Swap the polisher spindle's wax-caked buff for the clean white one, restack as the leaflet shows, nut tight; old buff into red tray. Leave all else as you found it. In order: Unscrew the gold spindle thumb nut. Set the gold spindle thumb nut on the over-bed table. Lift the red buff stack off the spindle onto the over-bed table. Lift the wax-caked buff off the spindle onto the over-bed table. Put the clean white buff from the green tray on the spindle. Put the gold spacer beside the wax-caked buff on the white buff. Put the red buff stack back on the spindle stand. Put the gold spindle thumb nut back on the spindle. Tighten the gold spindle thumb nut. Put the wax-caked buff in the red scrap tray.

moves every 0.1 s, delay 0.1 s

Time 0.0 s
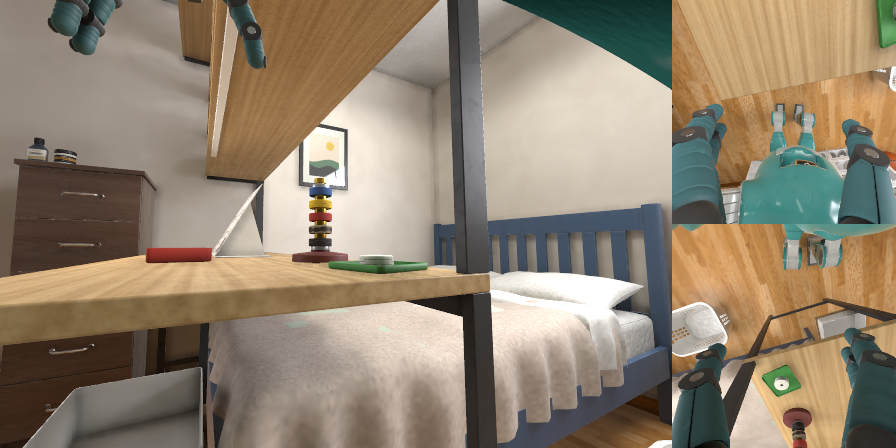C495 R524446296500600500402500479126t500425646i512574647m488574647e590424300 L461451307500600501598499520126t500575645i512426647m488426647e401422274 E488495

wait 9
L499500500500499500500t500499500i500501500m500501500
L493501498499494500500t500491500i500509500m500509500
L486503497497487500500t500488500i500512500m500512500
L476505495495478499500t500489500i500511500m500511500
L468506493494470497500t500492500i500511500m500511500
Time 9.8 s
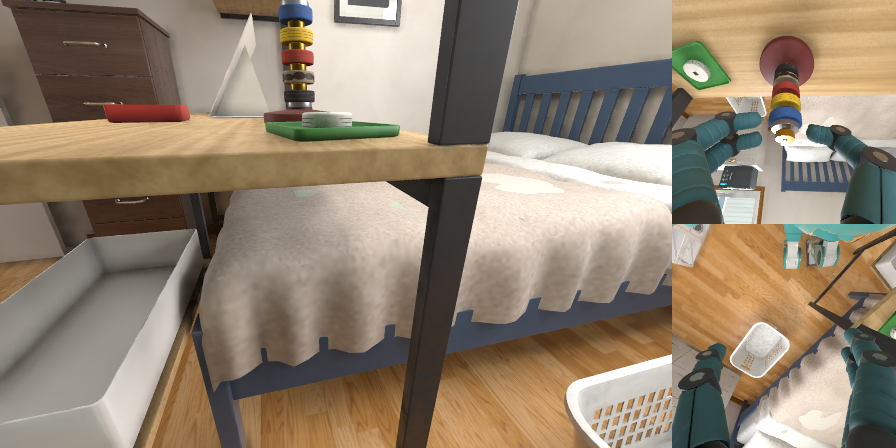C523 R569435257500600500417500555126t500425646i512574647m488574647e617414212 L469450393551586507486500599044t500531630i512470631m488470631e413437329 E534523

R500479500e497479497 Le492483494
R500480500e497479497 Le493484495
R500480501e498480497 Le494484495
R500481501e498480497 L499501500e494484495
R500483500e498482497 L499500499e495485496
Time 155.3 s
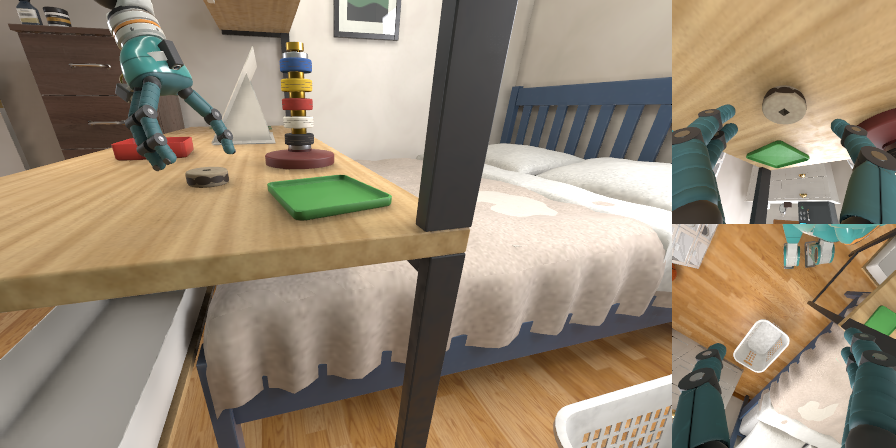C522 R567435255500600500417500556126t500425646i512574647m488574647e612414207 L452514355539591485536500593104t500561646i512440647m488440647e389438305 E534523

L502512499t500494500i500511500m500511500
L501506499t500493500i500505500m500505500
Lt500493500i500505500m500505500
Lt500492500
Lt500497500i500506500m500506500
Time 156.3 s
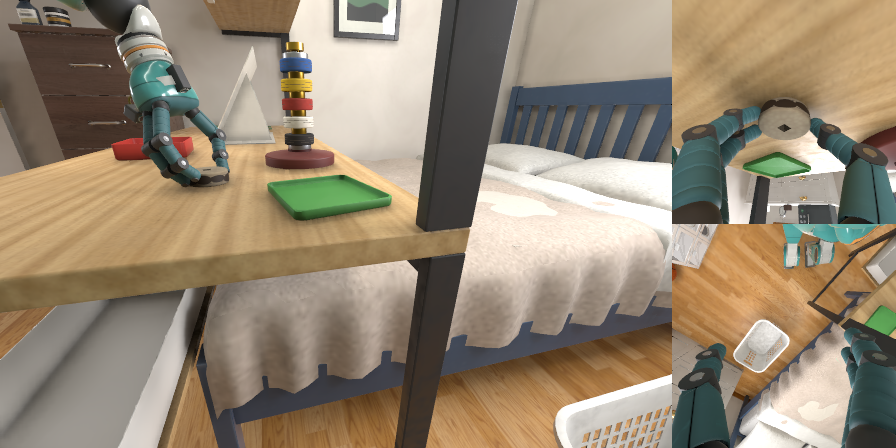C522 R567435255500600500417500556126t500425646i512574647m488574647e612414207 L453520355539591485536500593051t500536645i512468646m488468646e390439307 E534523

Lt500478494i500519496m500520496
L500497500m500519496
L500491500
L498486502500498500500e496501496
L494486507500494500500
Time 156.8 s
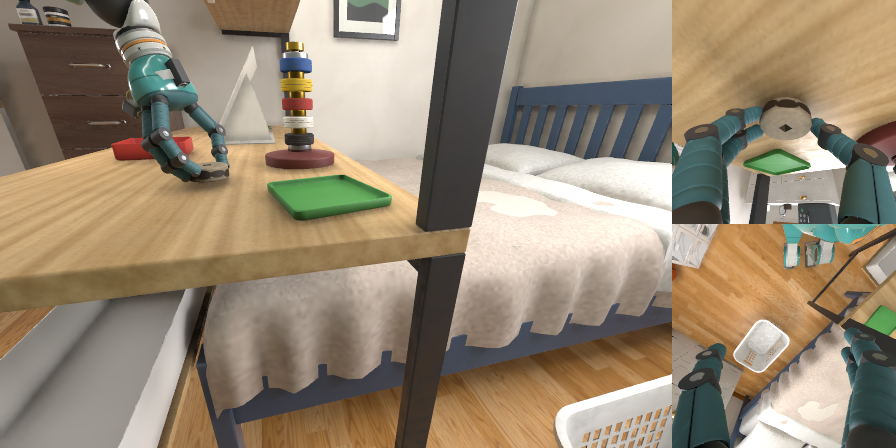C522 R567435255500600500417500556126t500425646i512574647m488574647e612414207 L453517355539591485536500593050t500537645i512470646m488469646e390438306 E534523

L489487514500487500500
L480489523500478501500
L473489531500470501500
L470490534500467500500
L469491536501466500500
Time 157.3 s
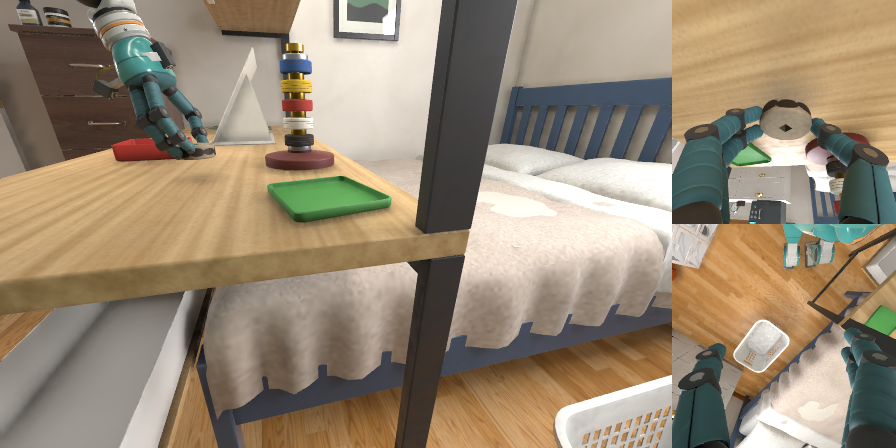C522 R567436255500600500417500556126t500425646i512574647m488574647e612414206 L443511367542591500499501600050t500537645i512470646m488469646e388437303 E534523

L470492537501465500500
L470492536501465501500
L469493536500465501500
L469494537500465500500
L470495537501465500500e504506510
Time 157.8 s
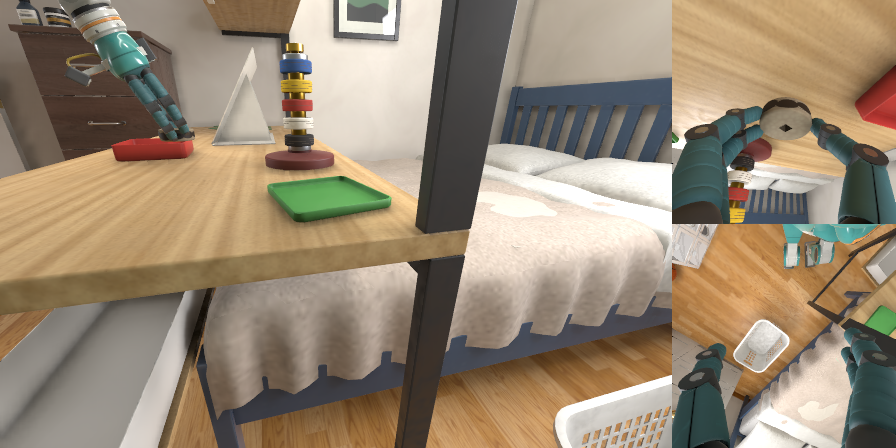C522 R567436255500600500417500556126t500425646i512574647m488574647e612414206 L426507388533591525438501579050t500537645i512470646m488469646e388436302 E534523

L470495537501465501500
L471495538501465501500
L470497538500465501500
L470498538500465501500
L470499537501466501500
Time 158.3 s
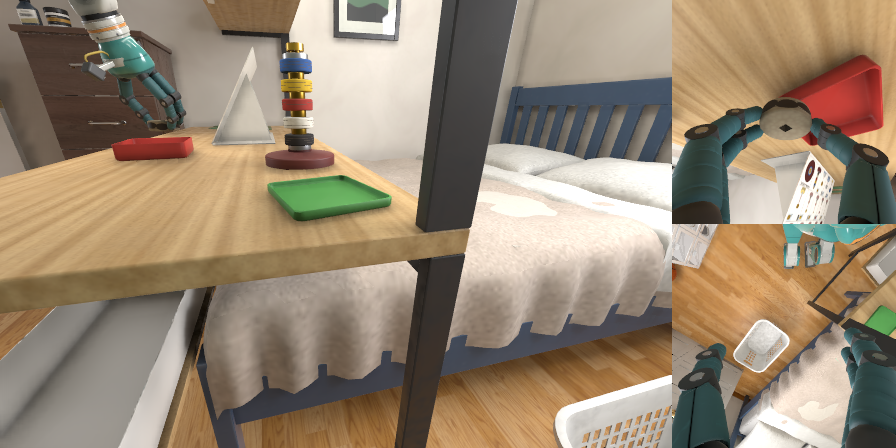C522 R567435255500600500417500556126t500425646i512574647m488574647e612414207 L410504409511591540403500525050t500537645i512470646m488469646e392440311 E534523

L472499537501467501500
L475499533501470500500
L482500524501478500500
L488500515500486501500
L495499507500493501500
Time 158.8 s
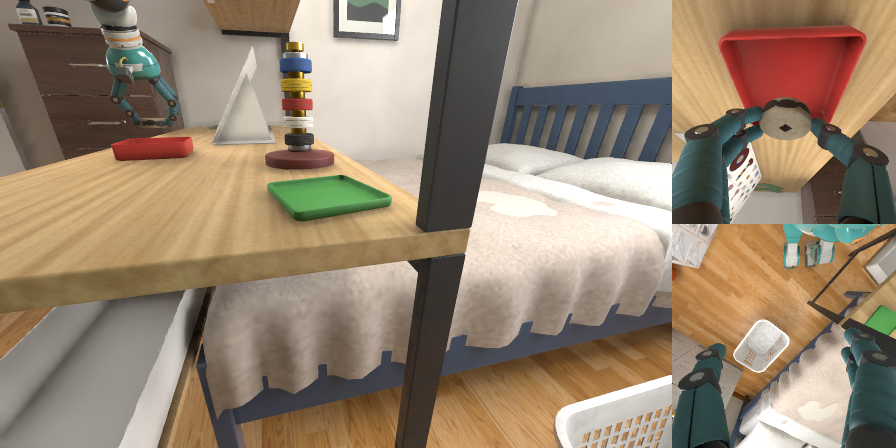C523 R566437254500600500416500555126t500425646i512574647m488574647e612415207 L393505421489591540404501473050t500537645i512470646m488469646e402453322 E534523

hold
L500500500
hold
hold
hold
L500509498
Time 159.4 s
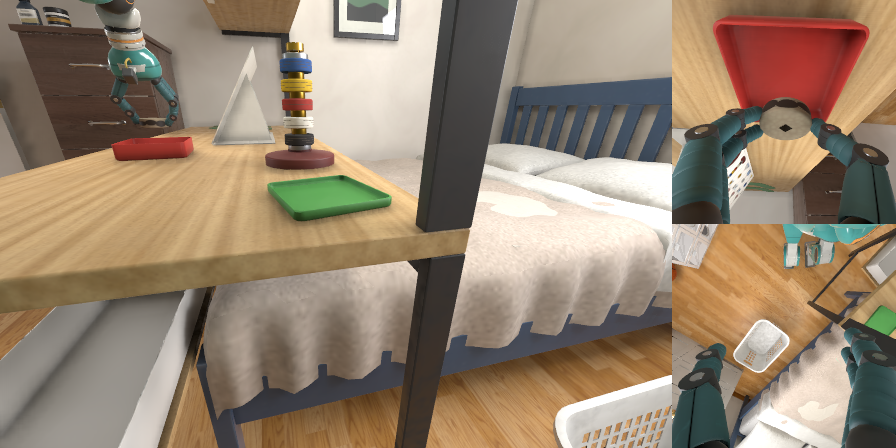C522 R567436255500600500417500556126t500425646i512574647m488574647e612414207 L396504426488591540404500471050t500537645i512470646m488469646e407454328 E534523

L500519497
L499527496
L499530495
L499525496
L499516498
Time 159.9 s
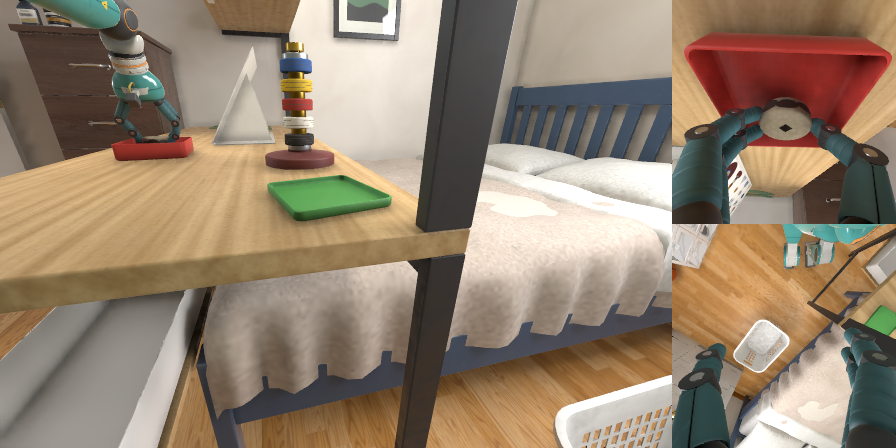C522 R567436255500600500417500556126t500425646i512574647m488574647e612414206 L396516424488591540404500471050t500537645i512470646m488469646e404456327 E534523

L500508499
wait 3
Lt500488498i500509498m500510498
Lt500499500i500501500m500501500
Lt500501500i500499500m500499500
Lt500502500i500497500m500497500
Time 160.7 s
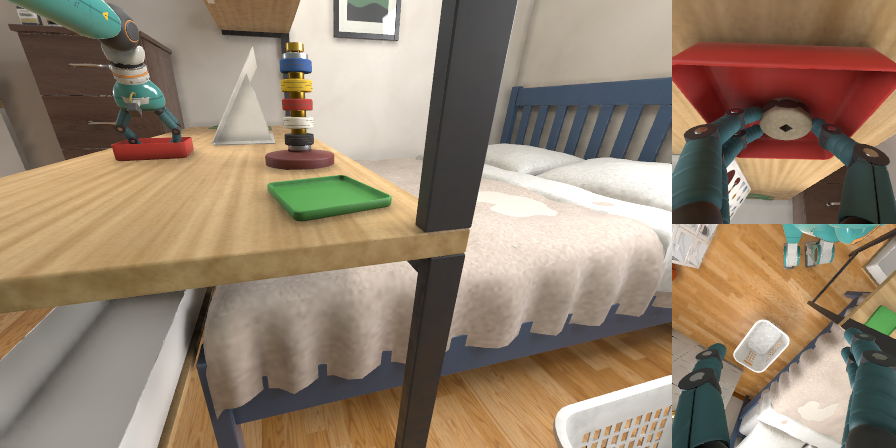C522 R567436255500600500417500556126t500425646i512574647m488574647e612414207 L396519424488591540404500471052t500538645i512469646m488469646e404457326 E534523

Lt500503500i500496500m500496500
Lt500507500i500489500m500489500
Lt500508500i500486500
Lt500504500i500486500m500492500
Li500489500
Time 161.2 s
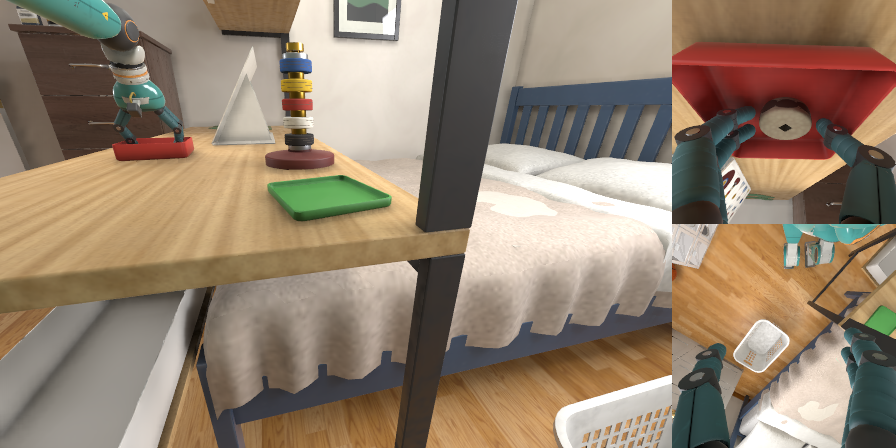C522 R567436255500600500417500556126t500425646i512574647m488574647e612414207 L396519424488591540404500471070t500546645i512459646m488459646e404457326 E534523

Lt500499500i500492500
L501496500
L501487498i500498501
L500476493i500503500
L498468486i500506500
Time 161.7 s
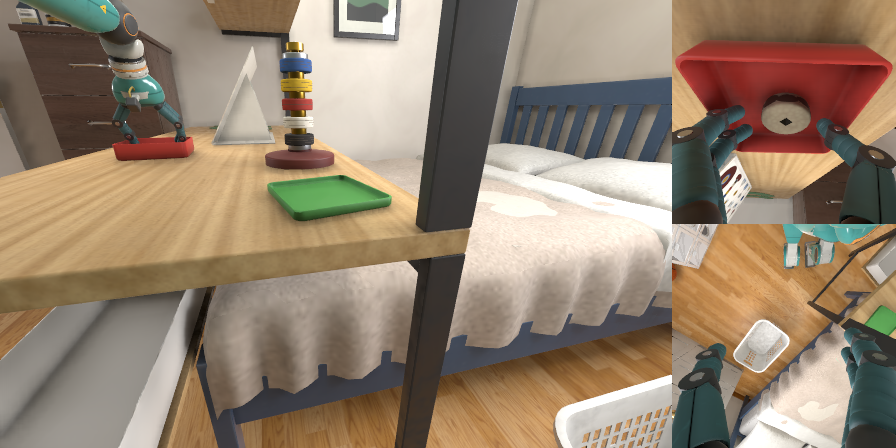C523 R566437254500600500416500555126t500425646i512574647m488574647e612415207 L392516420487591540405500469075t500546645i512450646m488456646e401457322 E534523

L494466477
L491469468
L488473462
L487475459e480469461
L488478464e484477465
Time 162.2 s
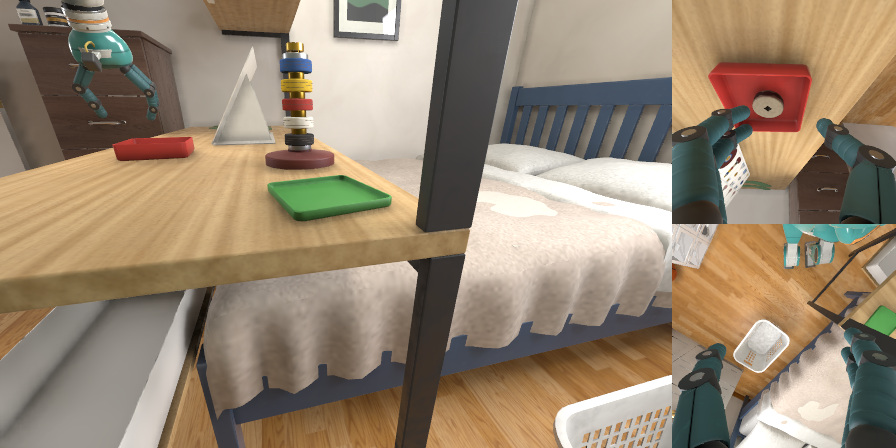C522 R567435255500600500417500556126t500425646i512574647m488574647e612414207 L391499408487591540404500471072t500545645i512455646m488456646e394440312 E534523

L492484473
L495491484
hold
hold
hold
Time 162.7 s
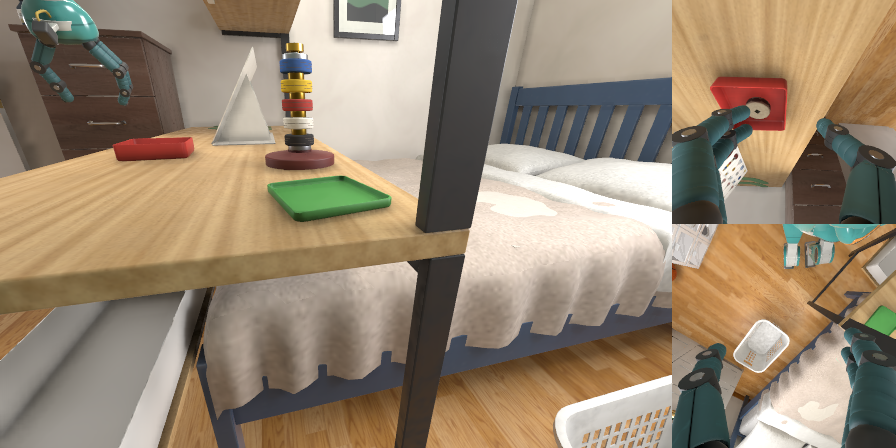C522 R567436255500600500417500556126t500425646i512574647m488574647e612414207 L388493398488591540404500471072t500545645i512455646m488456646e388432300 E534523

L500500500
hold
hold
hold
hold
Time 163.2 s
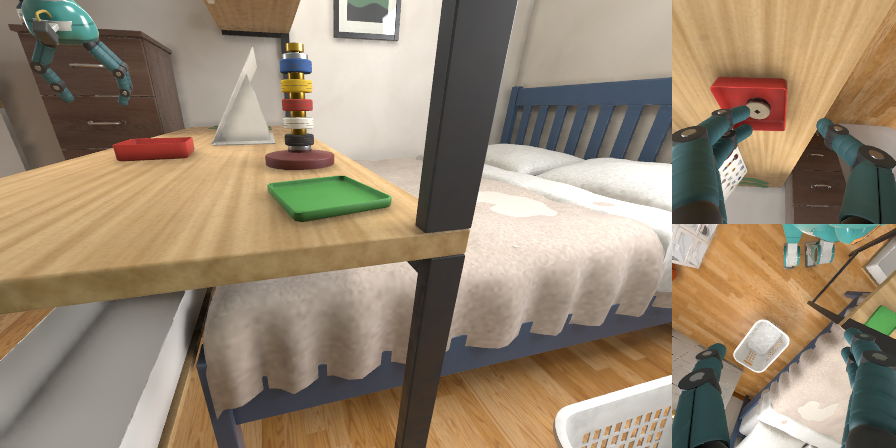C522 R567436255500600500417500556126t500425646i512574647m488574647e612414206 L388493398488591540404500471072t500545645i512455646m488456646e388432300 E534523

hold
hold
hold
hold
hold
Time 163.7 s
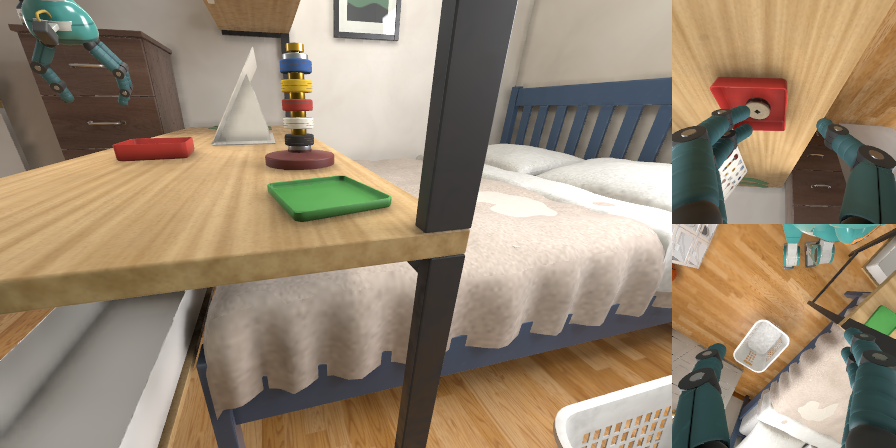C522 R567436255500600500417500556126t500425646i512574647m488574647e612414206 L388493398488591540404500471072t500545645i512455646m488456646e388432300 E534523

done
